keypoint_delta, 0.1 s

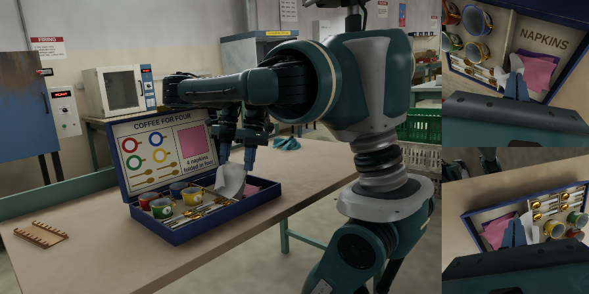R 59 319 987, -21 96 -21, -72 -30 -63, 2. L -19 317 1075, -19 95 -23, 72 29 63, 2. Base. Camera 449, -2 24 97, 100 10 0

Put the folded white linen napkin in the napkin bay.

R508506508497499496504501502 L508507508496499497503501503 B500500500
